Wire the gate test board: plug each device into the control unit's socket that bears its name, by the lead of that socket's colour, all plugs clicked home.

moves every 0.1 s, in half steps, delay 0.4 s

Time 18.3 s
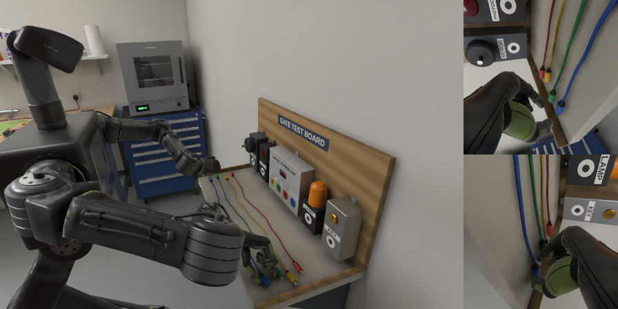C525 R518644364529565429593497536012t514528624i515566625m506544574r490540566l478539560e489575321 L471635492477564573405503468011t515472625i515435625m506456574r490460566l479461559e417590510

hold
R496500499500496500500 L503514500
R493500500500490500500 L506528499
R491500499500488500500 L503528500
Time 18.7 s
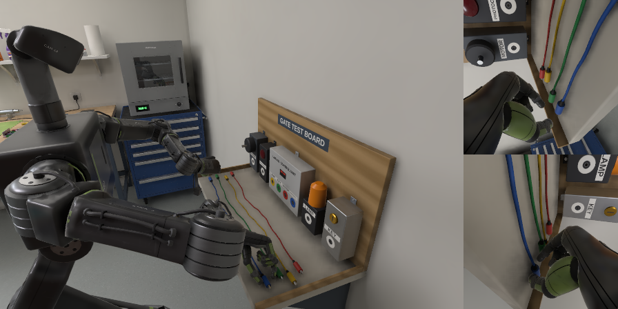C525 R518644364527565428594498533012t515528624i515566625m506544574r490540566l478539560e490575323 L471635492477564573405503468011t515472625i515435625m506456574r490460566l479461559e417590510

R491500499500488500500 L500522500
R491502499500486500500t501498500 L498516499
R491502499501488498500t501498501 L498512499
R494502498500494500500 L498508499
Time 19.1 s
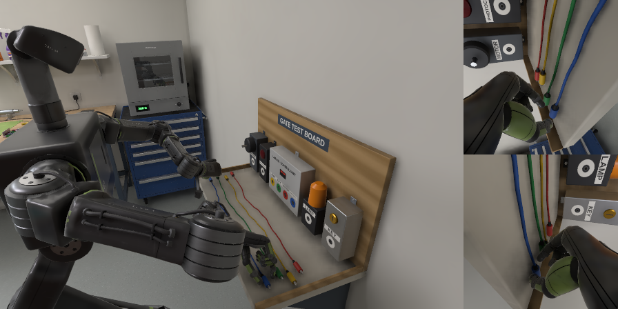C525 R517644364530564430593498537012t514528624i515566625m506544574r490540566l478539560e490575323 L472639492477564573405502468011t515472625i515435625m506456574r490460566l479461559e417591509

R497502498500498500500t502498501
hold
Rt502504500i500496500 Lt501494500i500505500
Rt502505500
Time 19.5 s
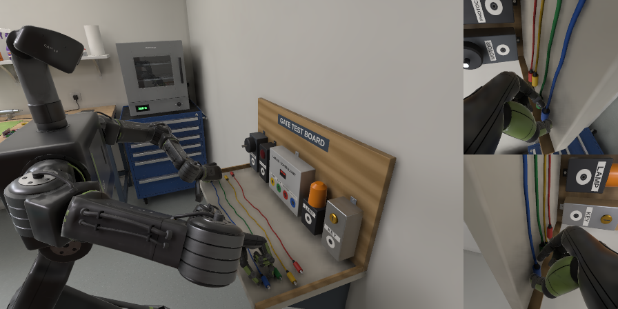C525 R516644365537564433589497546012t514528624i515567625m506544574r490540566l478539560e489574320 L472643492477564573405503468011t514472625i515435625m506456574r490460566l479461559e417593508

Ri500495500 Lt501494500i501506500
Rt502506500i501495500 Lt501494500i501507500
Rt502505500i501494500 Lt501494500i501508500
Rt502505500i501493500 Lt501498499
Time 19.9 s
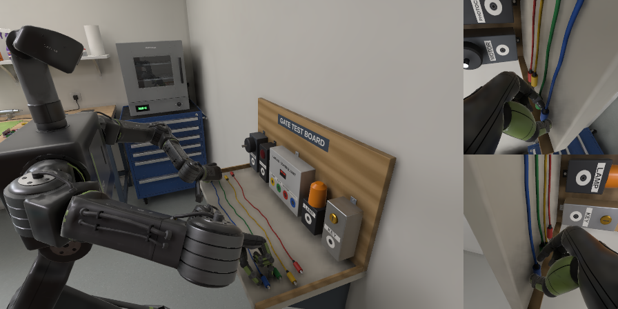C525 R516644365537564433589497546011t513529625i515566625m506544574r490540566l478539560e489574320 L472643492477564573405503468008t514469625i515436626m506456574r490460566l479461559e417594508

Rt501506500i501492500 Lt502489496i503514495m500500499r500500499l500500499
Rt501506499i501491499 Lt503479491i505523489m500500497r500500497l500500497
Rt502507498i502490497 Lt504471487i506530484l501500497
Rt503517493i504480492m500500497r500501498l501500498 Li502530485m500500497r500500497
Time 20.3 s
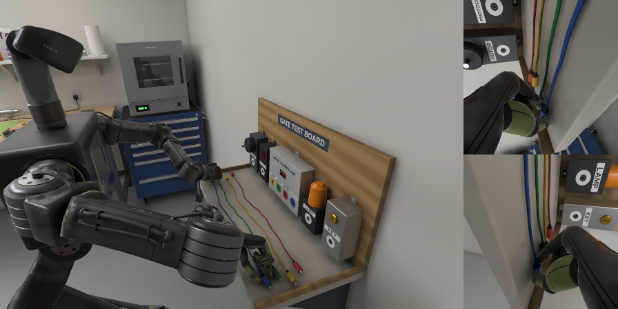C525 R516644364537564433589497546004t514534625i515563626m506544574r490540566l478539560e489574320 L473643492477564573405503468002t514465625i515439627m506456574r490460566l479461559e417593508

Rt504526488i506471486r500500497 Li497527487m500500497r500500497l501499498
Rt504528487i506469485m500500497r500500497l501500497 L494506501499500502500i502528486m500500497l501499498
R496498499499498502500i506469485m500500497r500500497 L494498501499502502500i504528486m500500497r500500497l500500498
R496476502499486502500m500500497r500500497l501500497 L496476499499516502500m500500497l500500498
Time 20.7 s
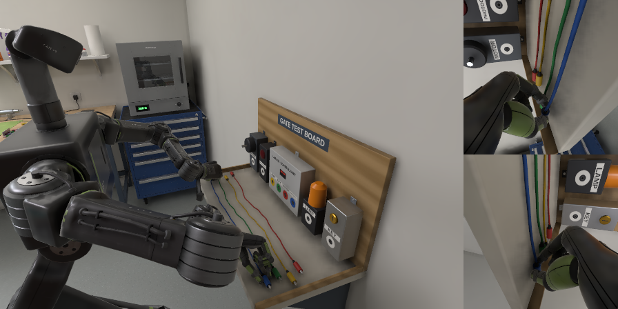C525 R516644365537564433589496546001t514536625i515561627m506544574r490540566l478539560e489574320 L473642492478564574405504468000t510462623i521443626m506456571r490460563l479461557e417593509

R499452509499474502500m500500497r500500497 L502454497499530502500m500500497r500499497l500500498
R503450527500468500500t502521492i504477490m500500497r500500497l500500498e497458483 L514450491500536500500t509480493i502521491m500500497l500499498
R508466543500466500500t502513496i503484495m500500497r500501497l500500498e502466501 L526464484500538500500t508488497i501514495m500500497r500499498l500499498
R513478554500466500500m500500497l500500498 L534476483500538500500i499513495m500499498e492470514
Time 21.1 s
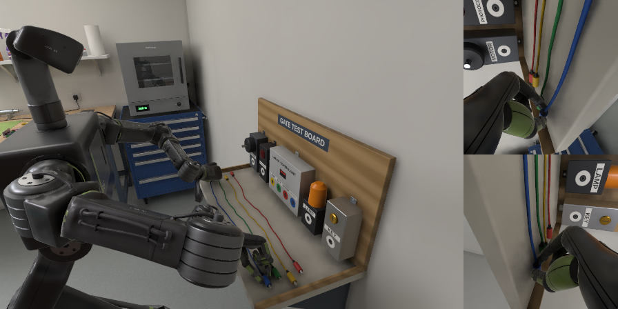C525 R516643365538564433588497548000t514537624i516559626m506544570r490540562l479539556e489574320 L473642491479564574405503470000t508463623i517443626m506456567r490460560l479460554e417593509

R514482557500466500500m500500497r500501498l500501498 L538482485500536500500r499499499l500499499
R515482555500466500500t505515495i500485494 L538482485499536502500t506487496m500499499
R515482555500466500500 L536484484499538502500t504484495i501515494r499499499
R515484555500466500500t505517494i502485494m500501499r499501499l500501499 L536484484500538500500t504482493i502518492r500499499
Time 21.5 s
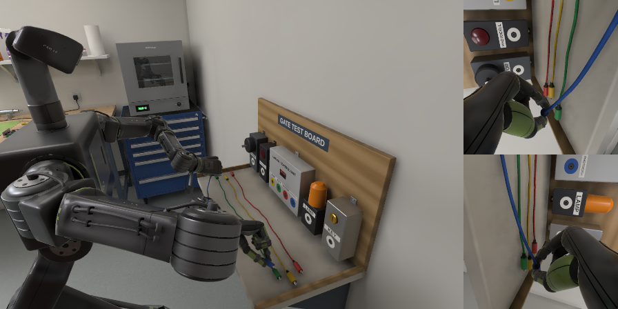C525 R518635372553564444574498568000t512536624i519559626m506544566r491541558l479539553e488566316 L478633489500564577400503497000t509463624i520443626m506456564r490459557l479459552e412587513

R512486555500466500500t504520493i503482493 L536486484500538500500t504479492i503521491
R513488554502466501500t504523491i504479491r499501499l500501499e501484506 L536488484500538500500t504476491i503523490
R516490553502466501500t504525490i505477490r500501499e501482508 L535490486498538499500t505474489i504525488
R514492552500466500500t504528488i504474488 L537492487498538499500t506471488i505528486
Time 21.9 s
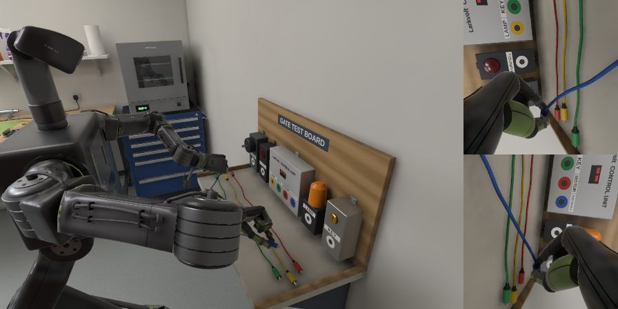C525 R522631385565563459554498584001t514535625i516558626m506544564r491541557l479540552e489563318 L488630486520564574403501525001t511465624i517442626m506455562r490458556l478458551e410582516

R514494552500464500500t505530486i506472487r500501500 L537494487500536500500
R514496552500464500500 L537496487500538500500t509473489e500478503
R515498551500466500500 L537496487497538500500t512473489
R515498551500466500500t504529487 L537496487497538500500
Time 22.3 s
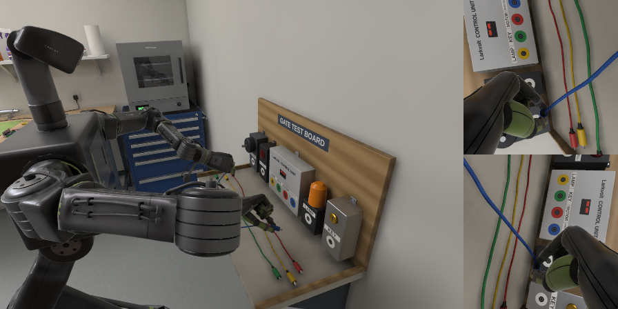C525 R526629398573564477531499595001t515536625i516558626m506545563r490542556l478541551e489559319 L497628483541563566414501551000t507463623i517443625m506455562r490457556l478458551e407578518

R515498551502466501500 L535498489500538500500t517476491i503522488
R518498543502466501500 L533498492500538500500t519476491i504522488
R520498534500466500500 L534498495500538500500
R524498522500466500500 L532498501500536500500t518481494i502519490
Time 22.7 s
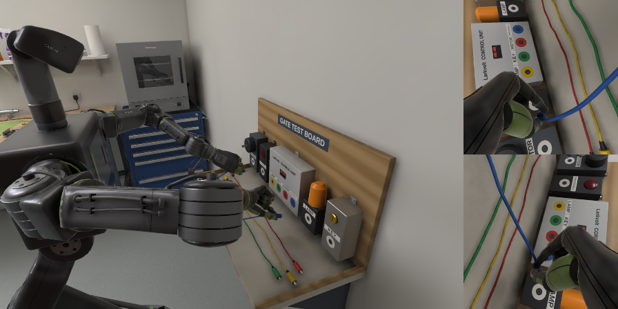C525 R529629411577564496505500600000t515536624i516559626m506545563r490543556l478541551e490558322 L506628480557564552432501573000t499460621i518448624m506455562r490457556l478458551e407574519

R525498510500468500500t504526489i505474488 L526496509500534500500t518488499i501512495
R514498501500480500500t504527488i505473487 L514494508498522499500t518493500i500507497r500499499
Rt504526489i505474489 L503494502t518492500i501509497
Rt503518493i503482493m500500499 L496498499499500502500
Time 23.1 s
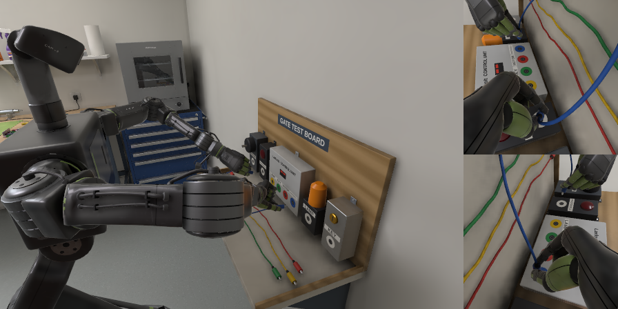C525 R534629421575564516480500598000t514536624i516559626m506545563r490543556l478541551e491557325 L514628478569564534456499590000t497457619i518449624m506455562r490457556l478458551e410567518

Rt503514495i502486495 Lt513486497
R497498500 Lt507485496
hold
Lt504485495i501515494
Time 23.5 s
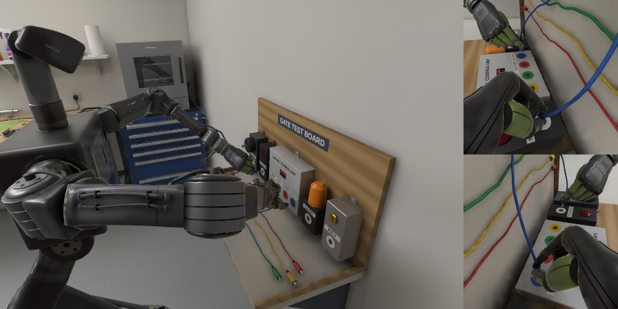C525 R537629422573564524468500595001t515536624i516559626m506545563r490543556l478541551e491557326 L518628479573564525468500595000t504463623i517445626m506455562r490457555l478458551e416557515

L498500496
L496500495
hold
hold
